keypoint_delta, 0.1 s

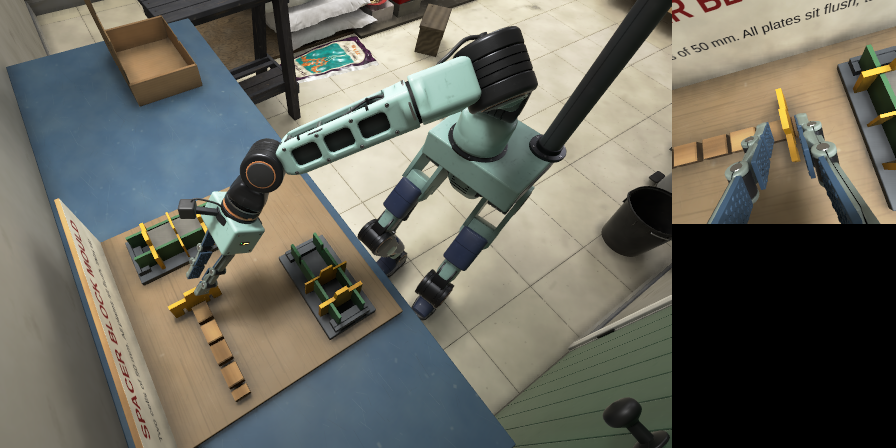R -222 682 307, -49 81 -31, -54 0 84, 28. Camera 798, 4 84 54, 100 -5 0

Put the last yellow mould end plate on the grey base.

R492512495501500501501500501
